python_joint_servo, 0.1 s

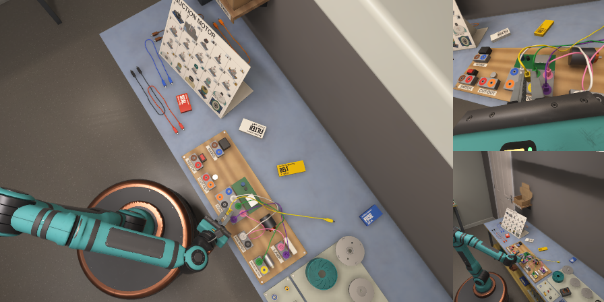R joints 72 -20 137 68 60 75, 361 -341 91, 86 -4 -51, -5 -100 -1, 11. Base. Camera 328 -370 1268, 18 14 -97, 57 -82 -1
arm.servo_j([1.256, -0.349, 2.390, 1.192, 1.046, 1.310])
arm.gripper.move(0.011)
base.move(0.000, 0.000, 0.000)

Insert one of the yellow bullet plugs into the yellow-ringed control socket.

arm.servo_j([1.256, -0.340, 2.412, 1.205, 1.032, 1.279])
arm.gripper.move(0.000)
